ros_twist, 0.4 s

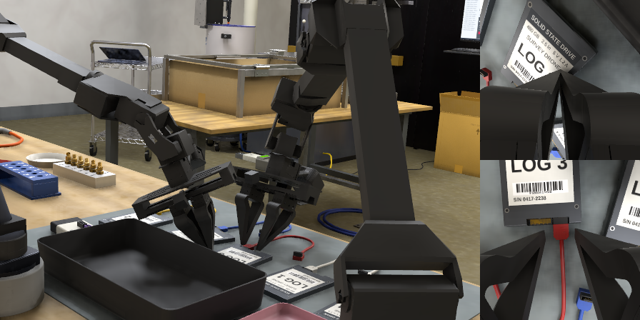R 354 -124 864, -42 3 -91, 7 100 0, 28. L 274 -102 870, 21 -39 -90, -45 77 -44, 0. Camera -444 -658 1206, 80 57 -22, 59 -81 5

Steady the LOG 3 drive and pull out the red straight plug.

right_twist: {linear: {x: -0.001, y: 0.002, z: -0.001}, angular: {x: 0.01, y: -0.01, z: 0.00}}
right_gripper: {position: 0.018}
left_twist: {linear: {x: 0.000, y: 0.000, z: 0.000}, angular: {x: 0.00, y: 0.00, z: 0.00}}
left_gripper: {position: 0.000}
